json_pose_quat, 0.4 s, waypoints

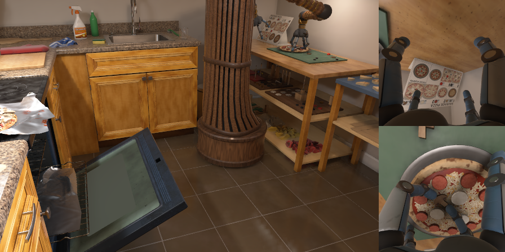R 743 -116 829, 0 0 -100, -13 99 0, 38, tips 0 -30 163, 138 0 165, 0 28 163, -138 0 164. L 687 302 946, 58 10 -81, -68 60 -42, 195, tips 0 110 179, 110 0 179, 0 -110 179, -110 0 179. Base. Camera -1848 -1466 1353, 61 66 -43, 74 -68 0
{"right": {"position": [0.743, -0.116, 0.829], "rotation": [0.001, 0.063, -0.998, -0.002], "gripper": 0.038, "thumb": [0.000, -0.030, 0.163], "index": [0.138, 0.000, 0.165], "middle": [0.000, 0.028, 0.163], "ring": [-0.138, 0.000, 0.164]}, "left": {"position": [0.687, 0.302, 0.946], "rotation": [0.295, -0.438, 0.844, -0.093], "gripper": 0.195, "thumb": [0.000, 0.110, 0.179], "index": [0.110, 0.000, 0.179], "middle": [0.000, -0.110, 0.179], "ring": [-0.110, 0.000, 0.179]}, "base": [0.000, 0.000, 0.000]}

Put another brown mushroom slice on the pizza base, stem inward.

{"right": {"position": [0.743, -0.117, 0.840], "rotation": [0.001, 0.065, -0.998, 0.002], "gripper": 0.040, "thumb": [0.000, -0.029, 0.163], "index": [0.146, 0.000, 0.158], "middle": [0.000, 0.030, 0.163], "ring": [-0.146, 0.000, 0.158]}, "left": {"position": [0.686, 0.302, 0.946], "rotation": [0.294, -0.440, 0.843, -0.093]}}
